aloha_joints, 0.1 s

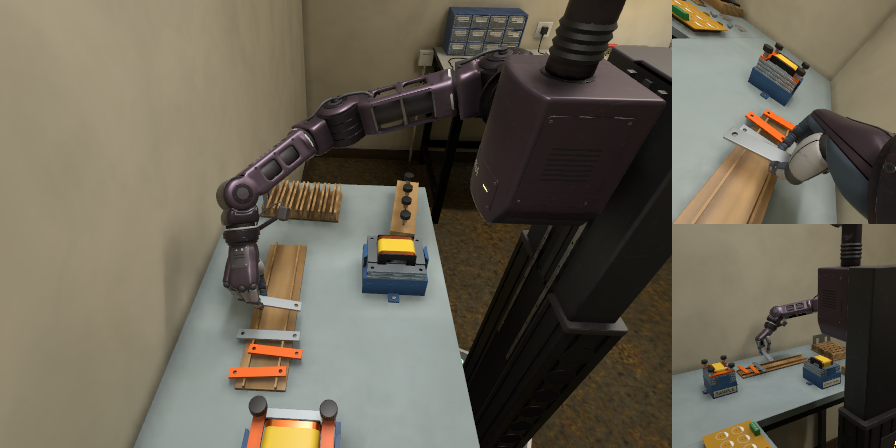R joints 72 9 -91 58 113 -57 -50, 502 100 78, -18 3 -98, 0 100 3, 7, tips 13 25 104, 13 52 105, 6 37 53, -8 34 48, -18 34 44. Torso joints 747. Base. Camera 341 542 662, 4 -75 -66, -100 -5 1
[1.254, 0.154, -1.584, 1.020, 1.979, -0.990, -0.881, 0.09, 0.013, 0.025, 0.104, 0.013, 0.052, 0.105, 0.006, 0.037, 0.053, -0.008, 0.034, 0.048, -0.018, 0.034, 0.044, 0.747, 0.000, 0.000, 0.000]

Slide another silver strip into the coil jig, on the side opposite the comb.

[1.345, 0.191, -1.585, 1.117, 2.005, -1.019, -0.790, 0.00, 0.014, 0.040, 0.100, 0.015, 0.038, 0.100, 0.006, 0.037, 0.053, -0.009, 0.035, 0.047, -0.018, 0.035, 0.043, 0.748, 0.000, 0.000, 0.000]
